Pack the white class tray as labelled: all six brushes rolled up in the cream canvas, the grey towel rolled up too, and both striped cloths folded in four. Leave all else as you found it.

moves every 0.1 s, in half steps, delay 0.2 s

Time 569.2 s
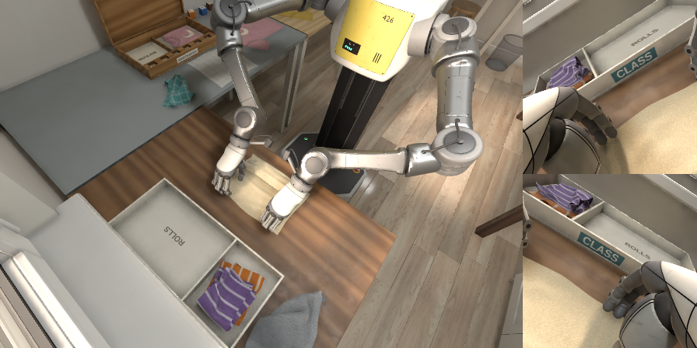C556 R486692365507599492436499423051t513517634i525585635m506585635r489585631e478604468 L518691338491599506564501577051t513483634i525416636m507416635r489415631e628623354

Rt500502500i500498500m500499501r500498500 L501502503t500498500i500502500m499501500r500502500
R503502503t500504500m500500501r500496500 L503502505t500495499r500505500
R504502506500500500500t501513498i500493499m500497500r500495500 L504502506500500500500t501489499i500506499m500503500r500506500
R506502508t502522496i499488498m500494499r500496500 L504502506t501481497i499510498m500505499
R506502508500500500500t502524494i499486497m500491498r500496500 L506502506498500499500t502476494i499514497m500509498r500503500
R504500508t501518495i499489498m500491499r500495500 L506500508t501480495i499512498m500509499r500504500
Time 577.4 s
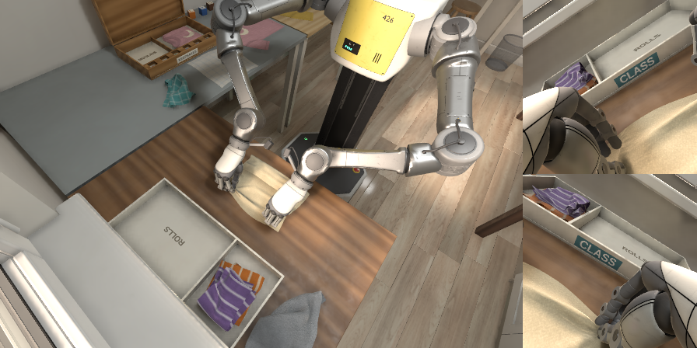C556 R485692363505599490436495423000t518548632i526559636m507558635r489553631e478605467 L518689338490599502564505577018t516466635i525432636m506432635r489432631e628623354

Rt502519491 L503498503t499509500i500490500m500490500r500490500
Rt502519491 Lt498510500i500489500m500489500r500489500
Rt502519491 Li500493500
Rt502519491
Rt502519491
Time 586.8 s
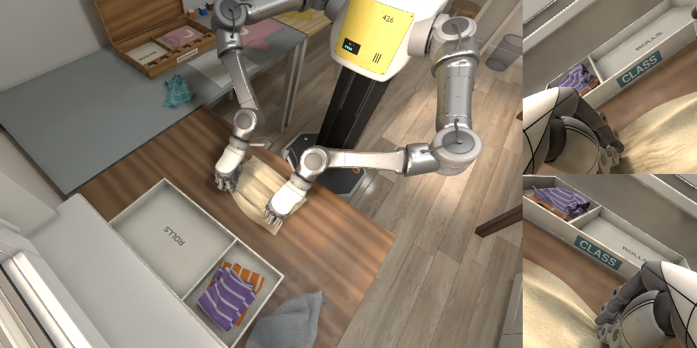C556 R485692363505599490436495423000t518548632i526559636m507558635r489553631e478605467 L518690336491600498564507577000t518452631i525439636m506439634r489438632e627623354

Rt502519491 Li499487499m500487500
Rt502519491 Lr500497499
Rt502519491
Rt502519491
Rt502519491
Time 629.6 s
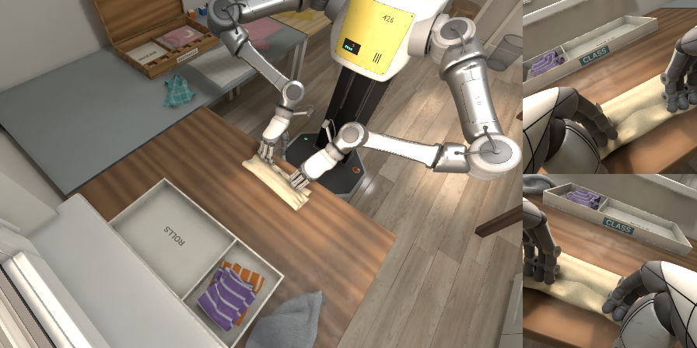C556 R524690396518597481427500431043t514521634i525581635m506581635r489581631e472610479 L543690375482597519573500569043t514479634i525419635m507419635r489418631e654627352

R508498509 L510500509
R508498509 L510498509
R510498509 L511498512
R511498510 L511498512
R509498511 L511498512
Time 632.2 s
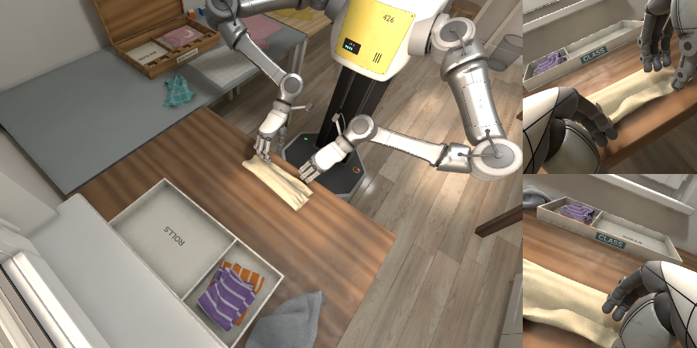C556 R520682393514596478427495431044t514521634i525581635m506581635r489581631e471605480 L552691383478596515572506569043t514479634i525419635m507419635r489418631e661631354

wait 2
R501498503508498509500t500498500i500502500m500502500r500502500e510480476 L498484499492496493500t500502500i500498500m500498500r500498500
R501498503513496517500 L497470497483494486500i500499500m500499500r500499500
R502496501512496516500t499496500i500503500m500503500r500504500 L496470492483494488500t499504500i500496500m500497500r500497500
R501498503509498511500t500498500i500501500m500501500r500501500 L495478490488496492500t500502500i500499500m500499500r500499500
R501498504t499496500i500504500m500504500r500504500 L492486487493498496500t499504500i500496500m500496500r500496500
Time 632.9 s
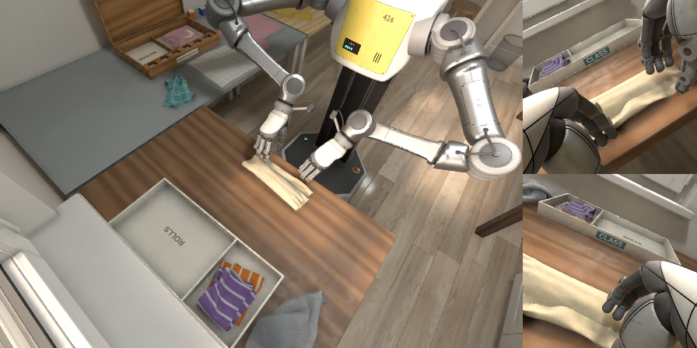C556 R520682394507598484429494430047t513520634i525583635m506583635r489583631e473601475 L551687382483598508571507570046t513480634i525418635m507418635r489417631e655628353

R503500505499500502500t500499500i500501500m500501500r500501500 L489492482t500501500i500499500m500498500r500498500e491484495
R502502507t499496500i500504500m500504500r500504500 L488496477t499504500i500496500m500496500r500496500
R500504506499500502500t500499500i500501500m500501500r500501500 L487496477497500501500t500501500i500499500m500499500r500499500
R501504504499500502500t499496500i500504500m500504500r500504500 L488498479t499504500i500496500m500496500r500496500
R503506505 L492498487499500502500
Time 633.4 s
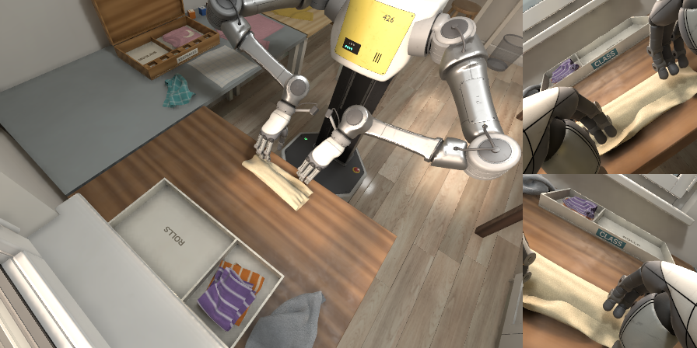C556 R520683395503599486430492429055t513515634i525587635m507587635r489587631e474601474 L549685376486599503570508571055t513485634i525414635m507413635r489413631e652625352

R504508506 L496502492
R504508506 L501508498
R504510506 L499516502
R503510505 L499520502
R501506504
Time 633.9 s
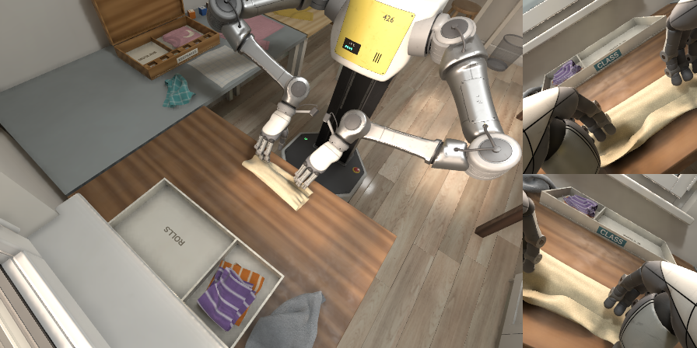C556 R520685395503599486430492429061t512512634i525590635m507590635r489590631e474603474 L547686373485599502570509571061t512488634i525411635m507410635r489410631e652626352

L501504503
hold
L501498503
hold
R503500505 L501502503
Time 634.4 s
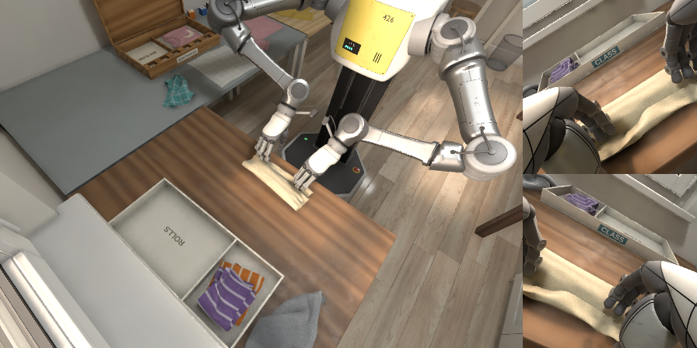C556 R520687396503599486430492429061t512512634i525590635m507590635r489590631e474604474 L547689373485599502570509571061t512488634i525411635m507410635r489410631e652628352

R506502508 L501506503
R508504509 L501506503
R506506508 L501504503
R504506508 L501504503
R504506506 L501504503501500498500
R505506504
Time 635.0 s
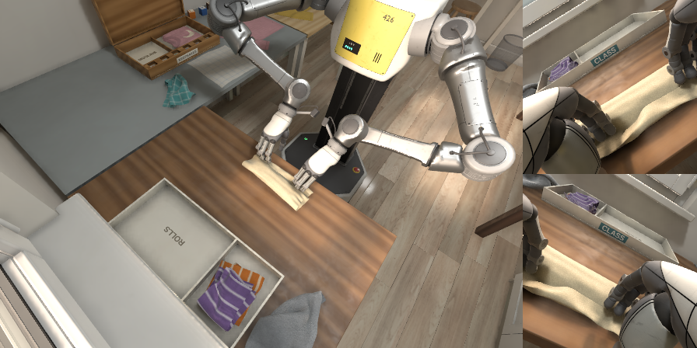C556 R521688397503599486430492429061t512512634i525590635m507590635r489590631e474606474 L547691373485599502570509571061t512488634i525411635m507410635r489410631e652629353

R503506503501500498500 L501500503503500499500
R501508504503500497500e501498498 Le494492498
R501508504 L503498505501500498500
R501506503 L503498505501500498500
R501504503501500498500 L504498506503500499500
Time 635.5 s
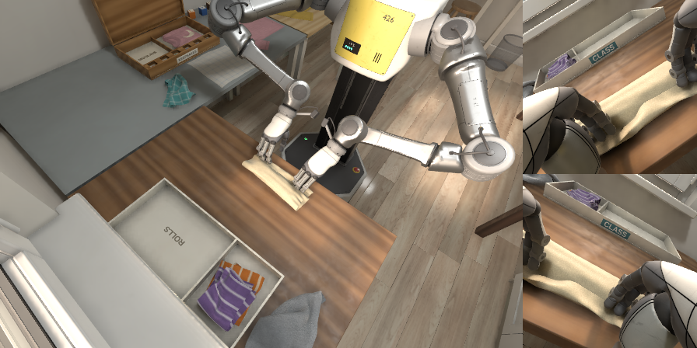C556 R522690398504599487430494429061t512512634i525590635m507590635r489590631e474607474 L547691374486599504570507571061t512488634i525411635m507410635r489410631e652628352

R503502503 L504498506
R504498506501500498500 L506498508501500498500
R508498509 L507498511501500498500
R509498511503500499500 L508498513
R512500514 L512498514
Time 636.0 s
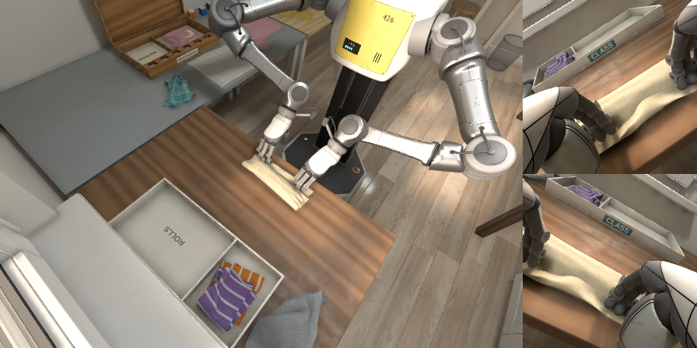C556 R523691399505599488430495429061t512512634i525590635m507590635r489590631e474608474 L549691375488599505570505571061t512488634i525411635m507410635r489410631e652628352

R512498514 L512498514501500498500
R507498511 L507498511
L503498505
hold
hold
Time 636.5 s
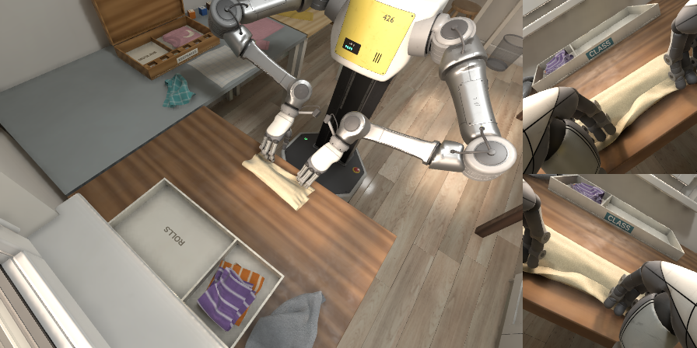C556 R525691402506599489430496429061t512512634i525590635m507590635r489590631e474608474 L551691378489599506570504571061t512488634i525411635m507410635r489410631e653628353

R495482503 L501486503498496499500
R488466505e493470510 L501474503496490499500
R483462507e491464514 L499472502494488498500
R479466508e490468518 L499478502494488498500
R474472508e488472525 L499486502497488497500
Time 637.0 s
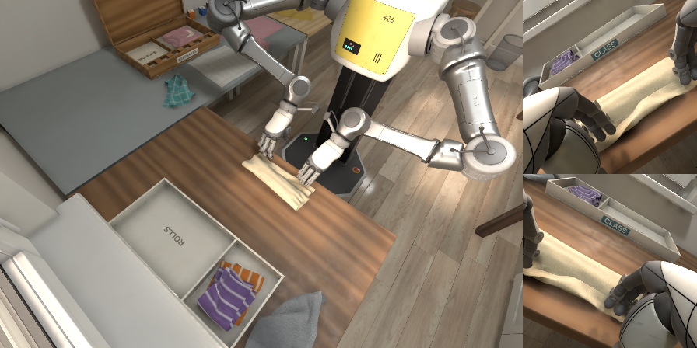C556 R523686402506599489430496429061t512512634i525590635m507590635r489590631e473603476 L551687378489599503566505575061t512488634i525411635m507410635r489410631e651627352

R469478511500498500500 L500494500497488497500
R462478513 L501496496497490497500
R458478518499498502500 L502498494497490497500
R455480521497498501500 L504498493497488497500
R450482524497496501500e485476554 L505498491497488495500
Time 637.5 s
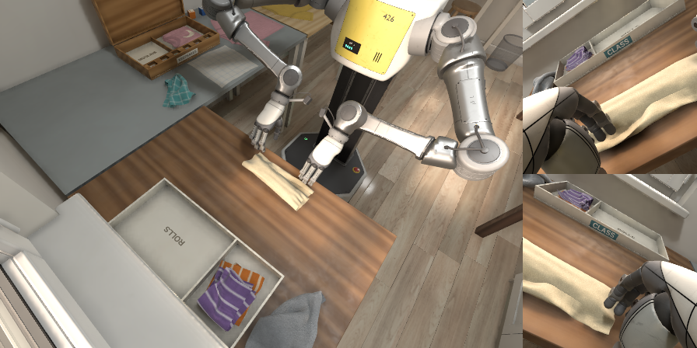C556 R513680405506599489431496428061t512512634i525590635m507590635r489590631e469597486 L551686376492600499558506582061t512488634i525411635m507410635r489410631e646627353

R443484528 L506496489497490495500e489492496
R438484530499496502500 L506496487499490497500
R433486533497494503500 L507496483499490497500
R428490535497494503500 L508498482497490497500
R423492538497494501500e493482580 L508498482497490497500
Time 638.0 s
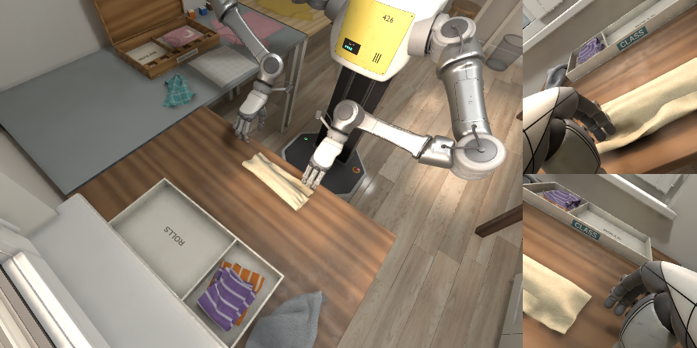C556 R497676412504599487434493425061t512512634i525590635m507590635r489590631e464591504 L552685373495600497549505587061t512488634i525411635m507410635r489410631e645627352

R425494537497494501500e498484571 L508498482499490497500
R453496523e499490544 L506498489499494497500
R487498508
hold
hold
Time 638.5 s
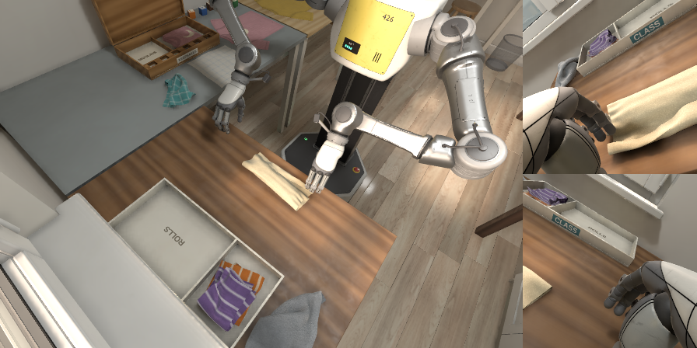C556 R482675419504599486437492423061t512512634i525590635m507590635r489590631e464588519 L554685369498600495543505590061t512488634i525411635m507410635r489410631e644626352

hold
hold
hold
R504498499
hold
hold
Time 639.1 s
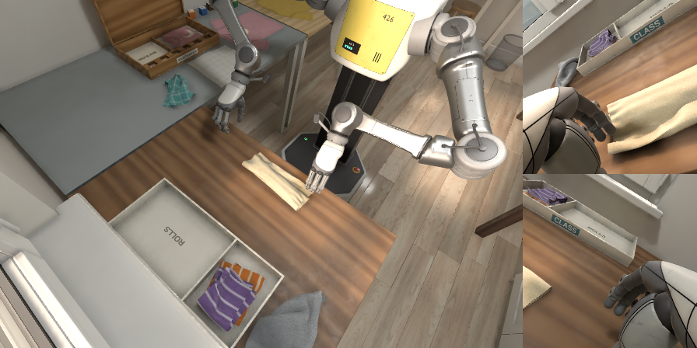C556 R483675419504599486437492423061t512512634i525590635m507590635r489590631e464588519 L554685369498600495544505590061t512488634i525411635m507410635r489410631e644626352

hold
L503512499500496500500
L503522497500494500500
L503524497500494500500
L501520498499494502500
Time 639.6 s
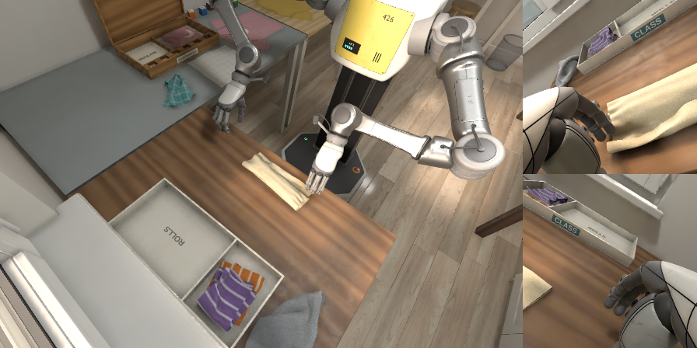C556 R483675419504599486437492423061t512512634i525590635m507590635r489590631e464588519 L554688369498600495541505591061t512488634i525411635m507410635r489410631e644628353

L502514501499494502500
L501510503500494500500
L500504506500492500500
L498500514500492500500
L495498522500492500500e473506504
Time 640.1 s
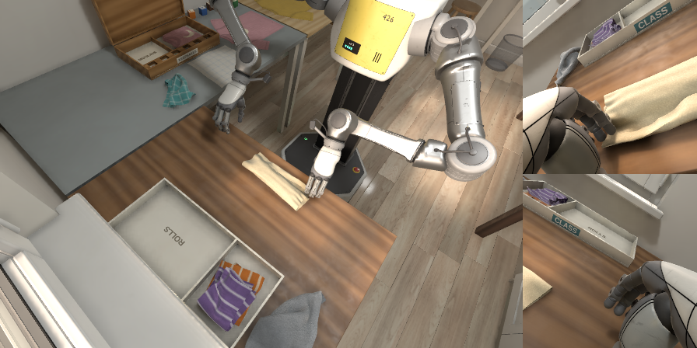C556 R483675419504599486437492423061t512512634i525590635m507590635r489590631e464588519 L554692369498600495536505593061t512488634i525411635m507410635r489410631e642632354

L493498523500490500500
L491498522500492500500
L491498522500494500500
L491498522500494500500
L489498520500494500500
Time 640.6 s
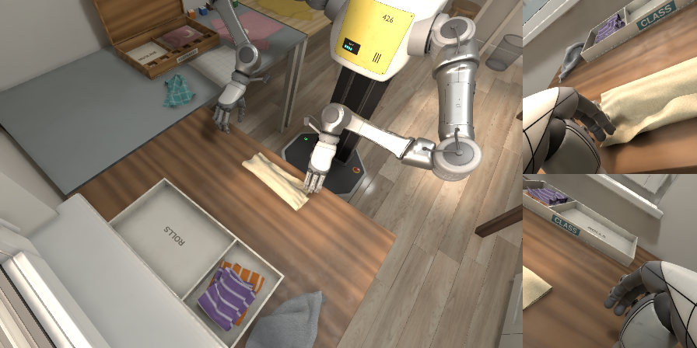C556 R483675419504599486437492423061t512512634i525590635m507590635r489590631e464588519 L551692374498600495529505596061t512488634i525411635m507410635r489410631e636635356

L485500520500496500500
L486500518
L484498518
L484498518
L482498517e472500508
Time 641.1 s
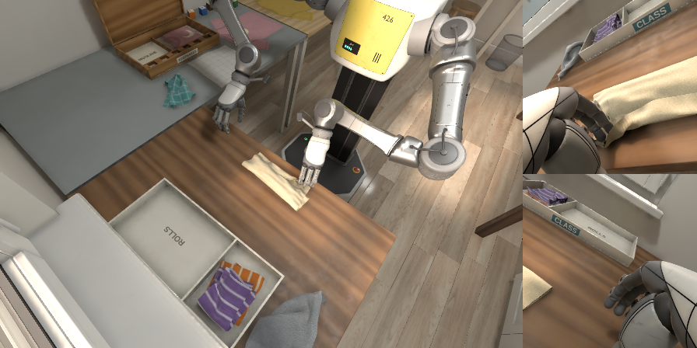C556 R483675419504599486437492423061t512512634i525590635m507590635r489590631e464588519 L547692379499600495526505597061t512488634i525411635m507410635r489410631e629638358

L482498517e472498508
L482498517e472502510
R502498501 L482498517e474504510
L480498517
L482496515
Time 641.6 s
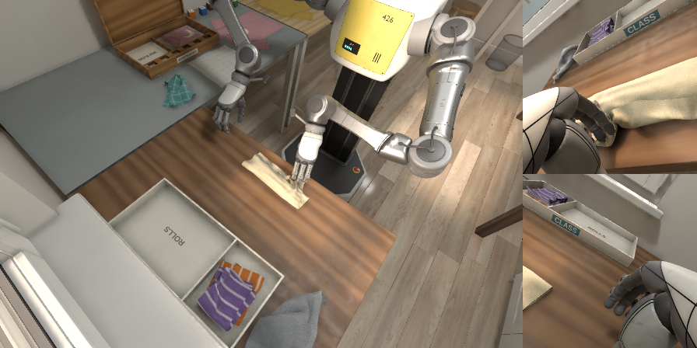C556 R483675419504599486437492423061t512512634i525590635m507590635r489590631e464588519 L541692384499600495526505597061t512488634i525411635m507410635r489410631e621638361

L490498511
hold
L502498501
hold
hold
hold
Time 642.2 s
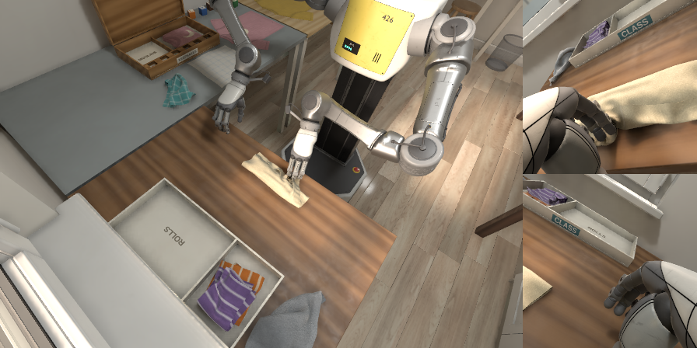C556 R483675419504599486437492423061t512512634i525590635m507590635r489590631e464588519 L539692386499600495526505597061t512488634i525411635m507410635r489410631e618639362

hold
L504500499
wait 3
L513498494
L523498488
L528500486500502500500
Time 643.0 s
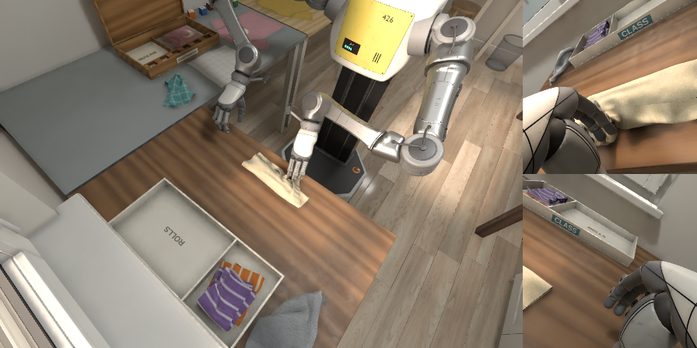C556 R482675419504599486437492423061t512512634i525590635m507590635r489590631e464588519 L540692386499600495526505597061t512488634i525411635m507410635r489410631e619639362

L527500488500504500500
L526498485500504500500e527488488
L524498485500504500500e525486487
L522498484500504500500
L522500484500504500500
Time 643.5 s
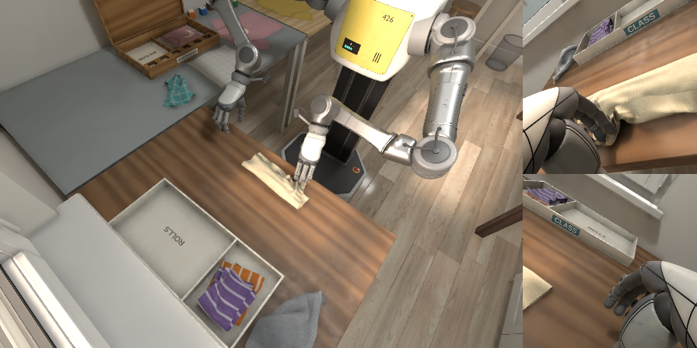C556 R483675419504599486437492423061t512512634i525590635m507590635r489590631e464588519 L546692382498600495529505596061t512488634i525411635m507410635r489410631e627637358

L522498484500504500500
L522498484500504500500
L522500484500506500500
L521500481500506500500
L519498481500506500500
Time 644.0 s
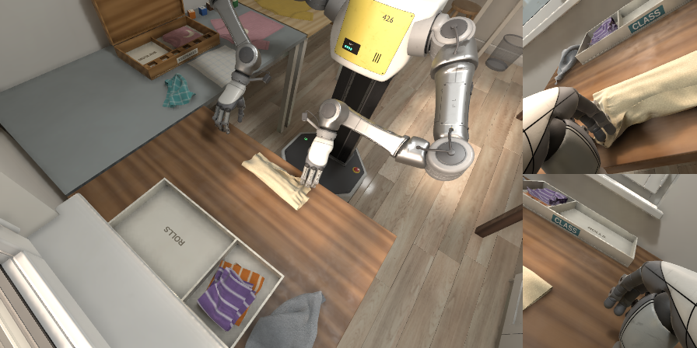C556 R483675419504599486437492423061t512512634i525590635m507590635r489590631e464588519 L551692377498600495533505594061t512488634i525411635m507410635r489410631e635635356

L519498481500508500500e528480490
L517498480500508500500
L515498480499508502500
hold
L505498497
